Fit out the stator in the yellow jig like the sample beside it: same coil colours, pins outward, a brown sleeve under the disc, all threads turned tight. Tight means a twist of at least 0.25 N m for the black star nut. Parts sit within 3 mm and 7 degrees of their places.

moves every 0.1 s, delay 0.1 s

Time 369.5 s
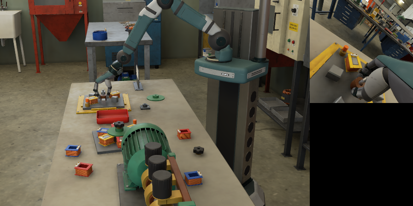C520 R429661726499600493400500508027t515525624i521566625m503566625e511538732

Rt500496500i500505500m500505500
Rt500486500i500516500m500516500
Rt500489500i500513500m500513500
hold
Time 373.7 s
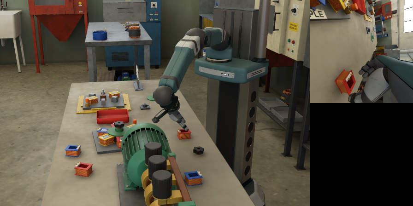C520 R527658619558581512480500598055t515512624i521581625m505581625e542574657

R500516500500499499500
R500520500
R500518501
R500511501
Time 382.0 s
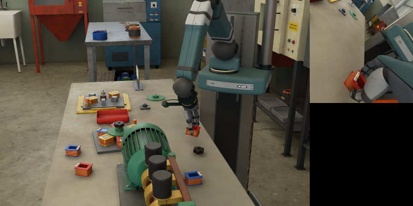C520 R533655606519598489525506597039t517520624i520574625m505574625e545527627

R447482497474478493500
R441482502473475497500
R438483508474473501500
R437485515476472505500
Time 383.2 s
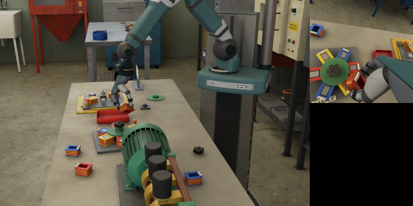C520 R462641635539585466422551538039t515520624i520574625m505574625e527521664

R463500558506479516500i500490499m500494498
R467501561508480515500
R470502562510482515500
R473503563512483514500
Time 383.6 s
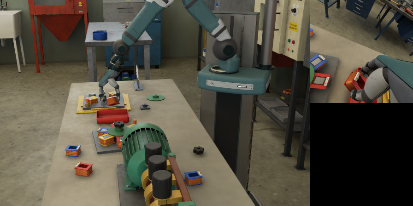C520 R446642660526595485405528515039t515520624i520574626m504574625e523522674

R477504564514483513500
R481504564515485512500
R484505563516487510500
R488508558515488509500
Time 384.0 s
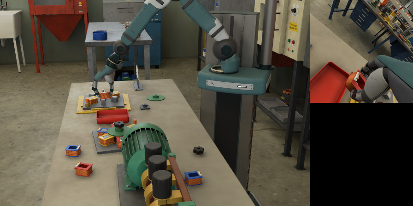C520 R436643688509599509401509496039t515520624i520574626m504574625e520525684

R491512551514490507500
R494517538511493505500
R497518525507496503500
R499512512504498502500
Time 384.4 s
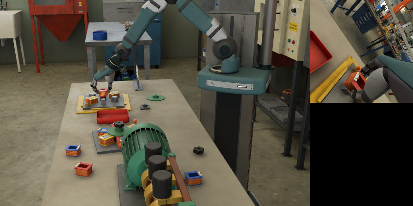C520 R432649707498596528401503484039t515520624i520574626m504574625e516530690

hold
hold
hold
hold
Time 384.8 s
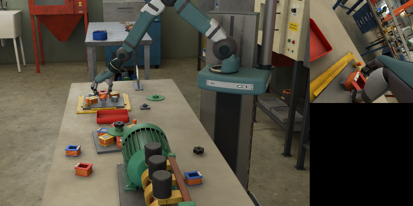C520 R431651709497595530402502483039t515520624i520574626m504574625e515531691

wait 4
R501506499500501501500
R501512499499501503500
R500516500
R500516500500500501500
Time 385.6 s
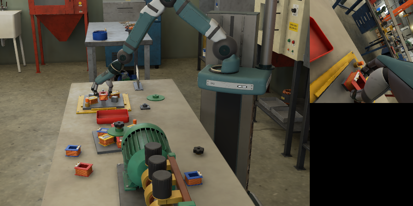C520 R432655709495596529401499484039t515520624i520574626m504574625e513533691

R501516500
R500514500500500500500
R500508500
hold
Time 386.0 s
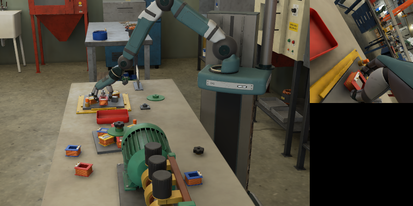C520 R431661709494595529401499484039t515520624i520574626m504574625e510537692

hold
R501500500t500511498i501492498m500495498
Rt500504500i500497500m500498500
Rt500499500i500501500m500501500
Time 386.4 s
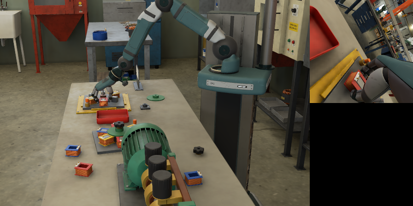C520 R431661709494595529401499484039t515520624i521574625m504574625e510537692

Rt500497500i499503500m500503500
Rt500495500i500505500m500505500
Rt500487500i500513500m500513500
Rt500490500i501510500m500509500
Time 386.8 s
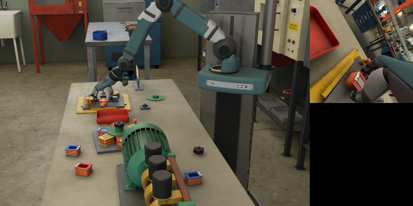C520 R432661709494595529401499484049t515515624i520579626m504579625e510537692

hold
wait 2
Ri500499500
hold
R500497500
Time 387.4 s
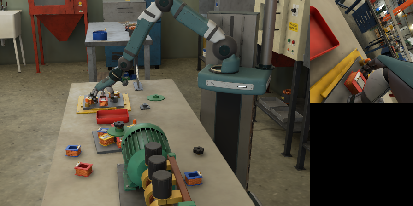C520 R432661709494595529401499484065t515507624i521587626m504587625e510537692

R500486500
R499474498
R495469489498501501500
R489470477495502501500
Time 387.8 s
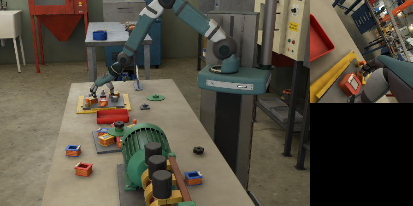C520 R431652708494596528401498484065t515507624i521587626m504587625e515532690

R482478461492503502500
R478486450489503503500
R477492442488504503500
R479494439487504503500
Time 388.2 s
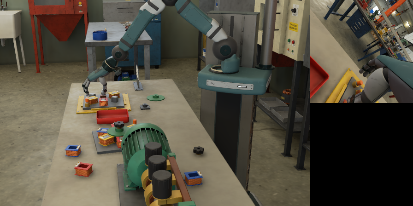C520 R422645688491599514401493490065t515507624i521587626m504587625e515530682

R482496437487503502500
R484497436487503502500
R486498435487503502500
R489499435487503501500
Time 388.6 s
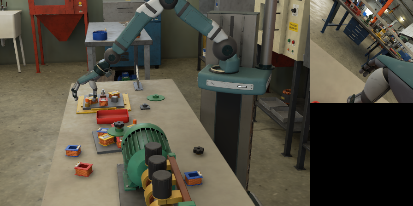C520 R415644660489599496401489496065t515507624i521587626m504587625e512533672

R492501435487503500500
R495502435487503500500
R497503434487503500500
R499504434487503499500
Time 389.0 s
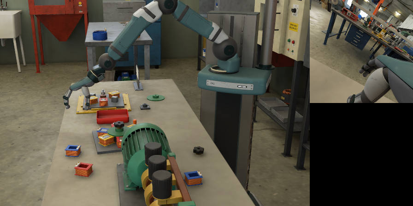C520 R412644632489597477401489503065t515507624i521587626m504587625e510538662

R502506435487502498500
R505507435487502498500
R508508436487502498500
R509510437488502497500
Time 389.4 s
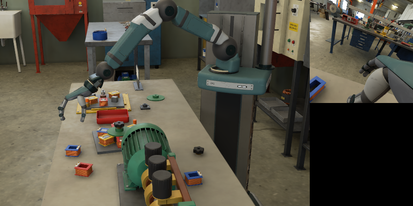C520 R414647604491591460401494508065t515507624i521587626m504587625e509545650

R510513442489502497500
R510516451490502497500
R508519467493501498500
R506521481496501499500
